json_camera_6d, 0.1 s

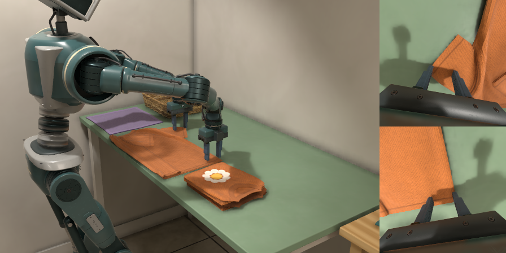R 91 114 1782, 0 94 35, 83 -20 53, 46. L -45 0 2082, 1 93 37, -85 20 -49, 46. Base. Camera 1579, -1 -93 -36
{"right": {"position": [0.091, 0.114, 1.782], "rotation": [-0.563, -0.292, 0.773, 0.826, -0.201, 0.526], "gripper": 0.046}, "left": {"position": [-0.045, 0.000, 2.082], "rotation": [0.529, 0.313, -0.789, -0.849, 0.202, -0.489], "gripper": 0.046}, "base": [0.000, 0.000, 0.000]}

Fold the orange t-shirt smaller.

{"right": {"position": [0.091, 0.117, 1.784], "rotation": [-0.562, -0.292, 0.773, 0.827, -0.202, 0.525], "gripper": 0.046}, "left": {"position": [-0.044, 0.002, 2.083], "rotation": [0.529, 0.313, -0.789, -0.848, 0.204, -0.488], "gripper": 0.046}, "base": [0.000, 0.000, 0.000]}
